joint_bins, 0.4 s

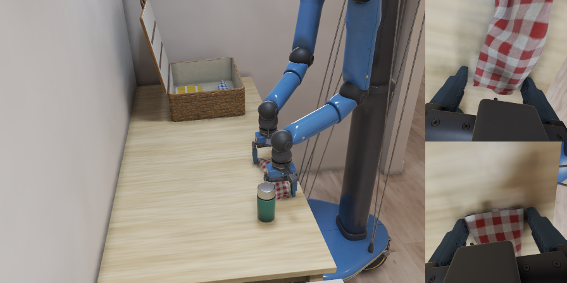R joints -50 11 66 0 -77 141, 337 95 12, 0 0 -100, -100 0 0, 94. L joints 23 -9 88 0 -79 -113, 341 325 12, 0 0 -100, -100 0 0, 84. Torso joints 831. Base. Camera 640 1425 926, -5 -85 -52, -99 10 -6

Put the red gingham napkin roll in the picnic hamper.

128 128 127 128 128 128 232 128 128 127 128 128 128 207 128 128 128 128
